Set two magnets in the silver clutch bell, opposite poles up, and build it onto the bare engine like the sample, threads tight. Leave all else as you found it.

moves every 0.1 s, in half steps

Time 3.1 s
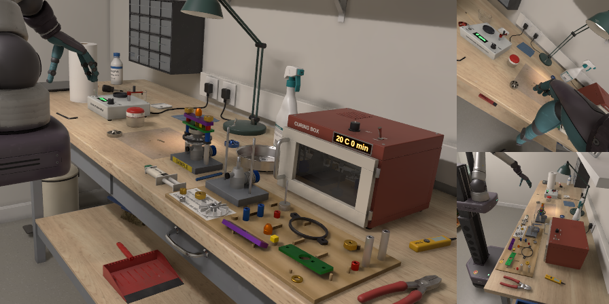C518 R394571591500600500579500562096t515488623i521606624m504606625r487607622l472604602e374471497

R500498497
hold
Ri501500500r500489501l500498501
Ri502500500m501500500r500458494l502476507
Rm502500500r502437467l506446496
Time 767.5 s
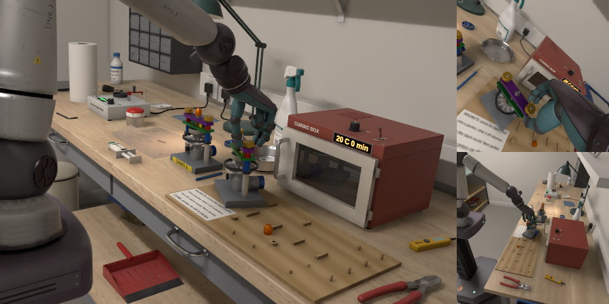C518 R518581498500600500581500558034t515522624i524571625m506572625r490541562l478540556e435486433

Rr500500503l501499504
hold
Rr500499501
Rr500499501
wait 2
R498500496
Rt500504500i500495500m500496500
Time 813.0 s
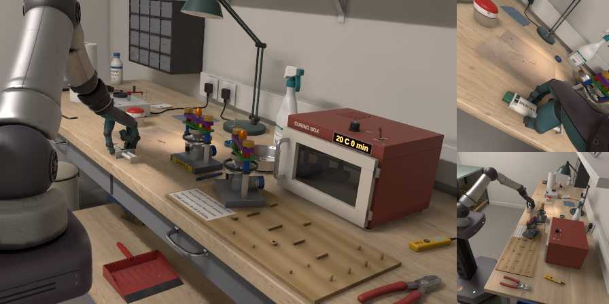C518 R432617580500600500580500560029t514522625i524565626m506567626r490540564l479539557e420520484

Rt502514497r500500497
Rr500500497l501501498
Rt502513497r500500497l500500498
hold
Rr500501497l500500498
hold
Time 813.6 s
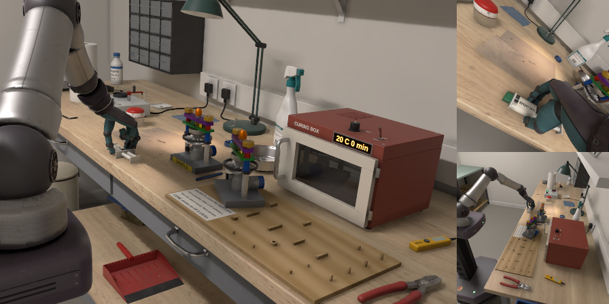C518 R432617580500600500580500560029t515522624i524565626m506567625r490540559l479539554e420520484

R500496497
R503484494r499501498l500501498
R508474486
R523474464
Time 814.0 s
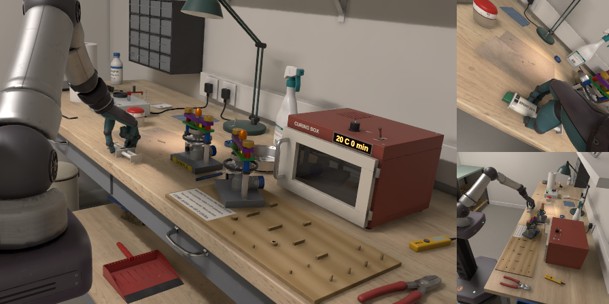C518 R432616579500600500580500560029t515522624i524565626m506567625r490541557l478540551e420519483

R543482439500502500500t502513497r500502499l500501499
R564490414500504500500e524444454
R576494399
R581496387500504500500
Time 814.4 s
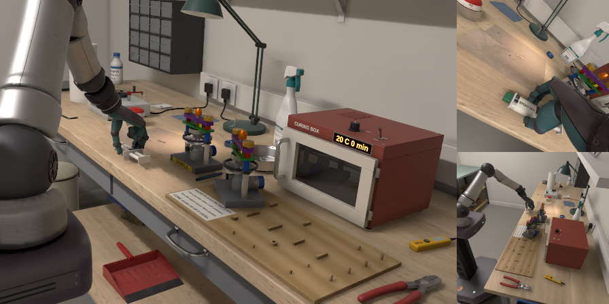C518 R441614568500600500581500558029t515522624i524565626m506567625r490543556l478541551e423511477

R585498383500504500500
R584498381500504500500
R583498383499504499500
R577498391499504499500
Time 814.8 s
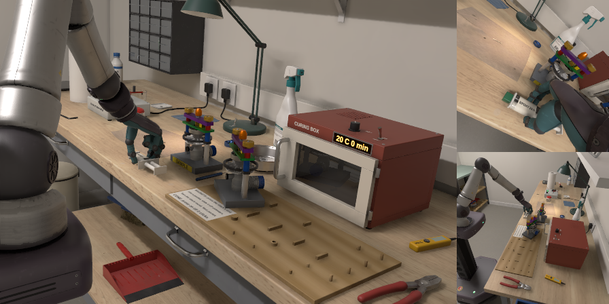C518 R454614550500600501582500557029t515522624i524565626m506567625r490543556l478541551e426502467

R566500406
R550504429500502500500
R532510451
R518516473500502500500
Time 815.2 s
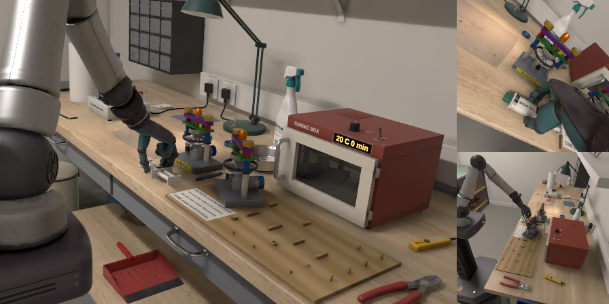C518 R463614538500600501583500556029t515522624i524565626m506567625r490543556l478541551e427498461

R508520486
hold
hold
Rt503513497i498491497
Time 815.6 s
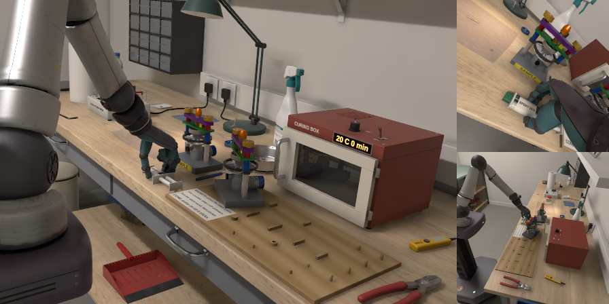C518 R465617537500600500583500555029t515522624i524565626m506567625r490543556l478541551e427499462

hold
hold
Rt501510499i499494499m500497499
Rt500504500i500498500m500499500
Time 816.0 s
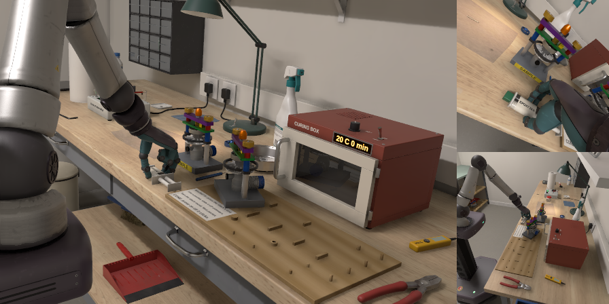C518 R465617536500600500583500555029t516522624i524565626m506566625r490543556l478541551e427499462

Rt500499500i500501500m500501500
Rt500497500i500503500m500503500
Rt500495500i500505500m500505500
Rt500489499i500515499m500513500r500498504l500499503
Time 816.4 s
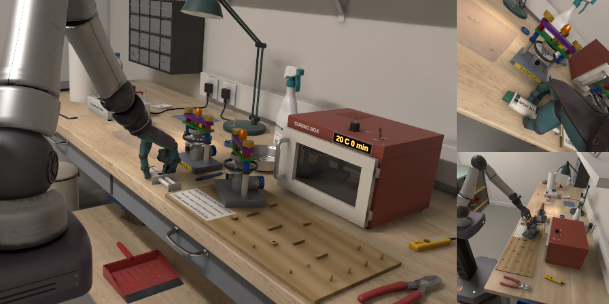C518 R465617536500600500583500555036t516518625i524569626m506570625r490543556l478541551e427499462

Rt500494500i500512499m500511500r500499504
R500500497t500498500r500498507l501498506
Rl501499503
Rr500500504
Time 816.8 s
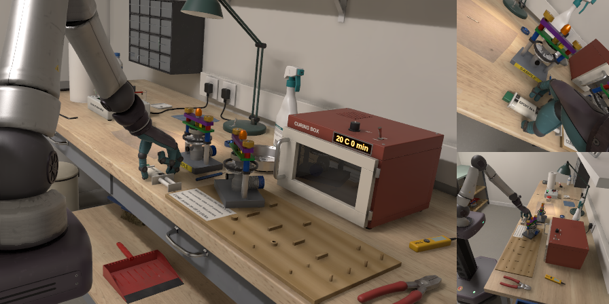C518 R465617537500600500583500555053t515513625i524581625m507580625r490540563l479539556e427499463

R500496497r500500502l500500502
R500480497i500499500r500500502
R500458497r500500502
R498432496l500500502
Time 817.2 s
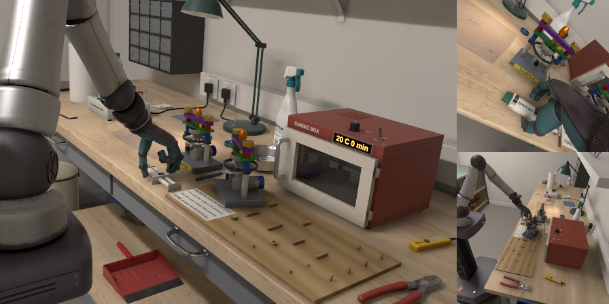C518 R465615536500600500584500555052t515513625i524580625m507580625r490540565l478539558e427498461

R494414495
R485400486l501500501
R472392477
R459384465
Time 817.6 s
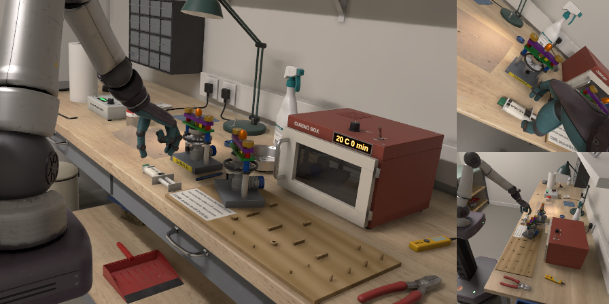C518 R463600535500600500583500555052t515513625i524580625m507580625r490541566l479539559e429492450

R449382458
R445386456
R448396456
R456416465
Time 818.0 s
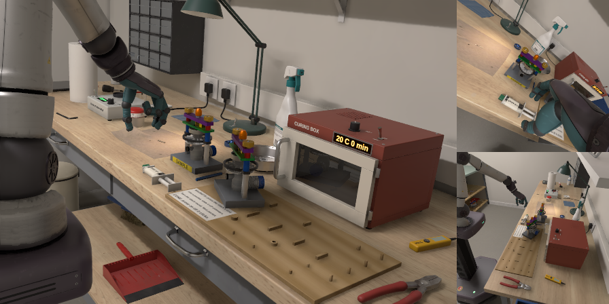C518 R455582529500600501583499555052t515513625i524580625m507580625r490541566l479539559e428486434

R469438474
R483464484
R491482492
hold
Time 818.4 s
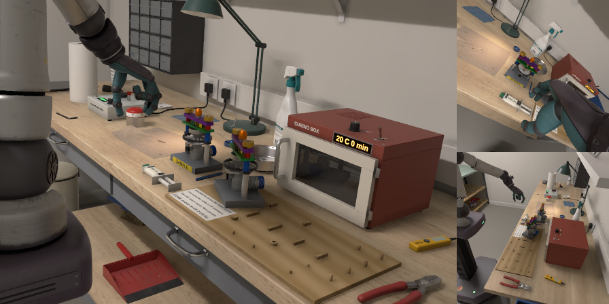C518 R451575526500600500583500555052t515513625i524580625m507580625r490541566l479539559e428485428

hold
hold
hold
hold
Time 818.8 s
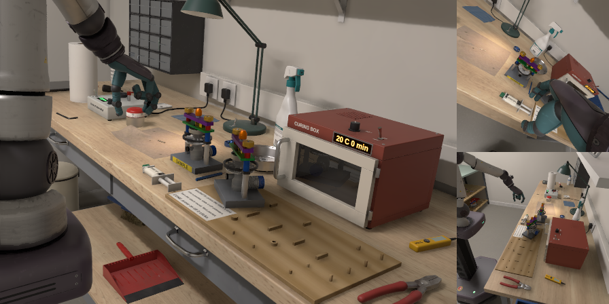C518 R451575526500600500583500555052t515513625i524580625m507580625r490541566l479539559e428485428

hold
hold
hold
hold
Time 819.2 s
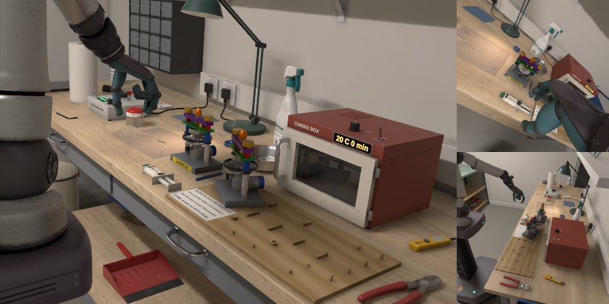C518 R451575526500600500583500555052t515513625i524580625m507580625r490541566l479539559e428485428

done
